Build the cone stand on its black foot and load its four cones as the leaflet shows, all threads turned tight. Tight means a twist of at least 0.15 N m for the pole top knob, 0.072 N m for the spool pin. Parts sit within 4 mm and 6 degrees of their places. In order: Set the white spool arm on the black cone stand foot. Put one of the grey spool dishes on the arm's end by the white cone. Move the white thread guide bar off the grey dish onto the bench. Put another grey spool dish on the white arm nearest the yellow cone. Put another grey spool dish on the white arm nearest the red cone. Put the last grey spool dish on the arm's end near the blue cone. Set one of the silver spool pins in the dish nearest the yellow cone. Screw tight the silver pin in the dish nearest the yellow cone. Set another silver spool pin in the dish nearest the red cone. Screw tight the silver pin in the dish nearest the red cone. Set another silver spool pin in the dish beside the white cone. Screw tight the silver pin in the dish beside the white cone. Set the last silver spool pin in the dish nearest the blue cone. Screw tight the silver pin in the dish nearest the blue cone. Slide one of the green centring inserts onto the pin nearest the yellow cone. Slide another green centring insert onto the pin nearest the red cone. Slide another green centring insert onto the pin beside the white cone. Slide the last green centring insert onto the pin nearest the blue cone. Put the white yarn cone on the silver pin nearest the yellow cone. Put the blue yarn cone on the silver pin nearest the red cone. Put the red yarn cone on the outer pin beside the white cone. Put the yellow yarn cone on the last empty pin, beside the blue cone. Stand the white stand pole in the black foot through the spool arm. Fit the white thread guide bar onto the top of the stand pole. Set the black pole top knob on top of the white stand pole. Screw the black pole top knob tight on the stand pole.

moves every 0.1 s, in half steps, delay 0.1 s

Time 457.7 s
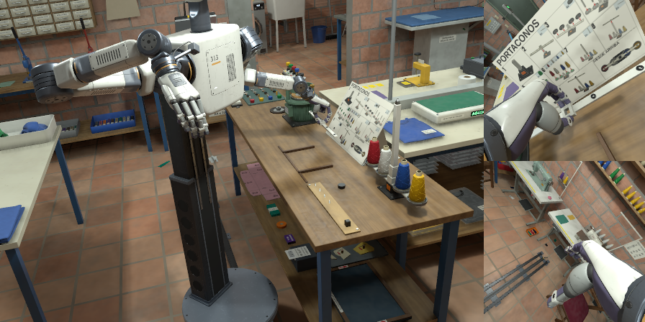C526 R457603523500600500558500419096t515488623i521606624m504606625r487607622l472604602e362575554 L580710776500600500402500480022t515474624i524437625m507436625r490458556l478459551e478637763

hold
hold
B501499501
B506495503
B513489508
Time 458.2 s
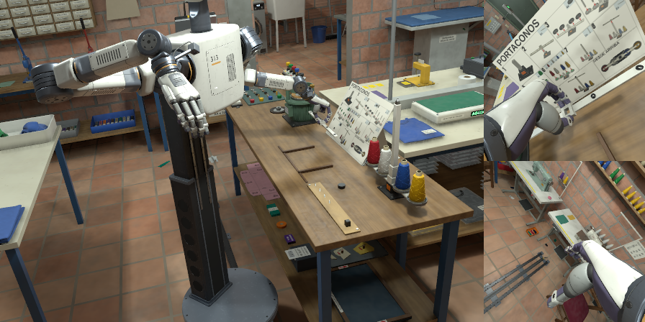C526 R457602523500600499559499419096t515488623i521606624m504606625r487607622l472604602e363575553 L580710776500600500402500480022t515473624i524436625m507436625r489457556l478459551e478637762

B521482513
B528475517
B535469521
B541464525
